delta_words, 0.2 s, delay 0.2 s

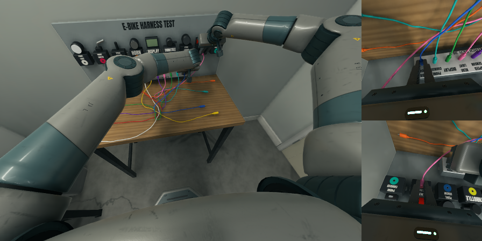R 134 346 774, -13 71 70, -98 0 -18, 12. L 22 471 752, -13 71 69, -98 0 -18, 12. Base. Camera 556, 0 81 59, 100 0 0

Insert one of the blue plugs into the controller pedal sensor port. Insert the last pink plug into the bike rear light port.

R up 1 near 1 tipaway 0 open 18 L left 1 up 1 tipaway 0 open 16 B499500500
